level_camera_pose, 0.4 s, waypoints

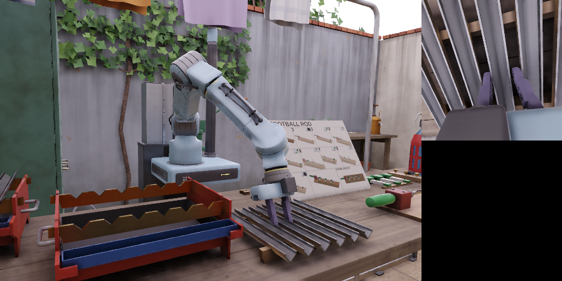R 189 256 656, 17 93 -33, -89 0 -46, 33. Camera 295, 0 10 99, 100 -2 0
R547564414517593467411500454033

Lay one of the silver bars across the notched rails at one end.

R547564414517593467411500454000
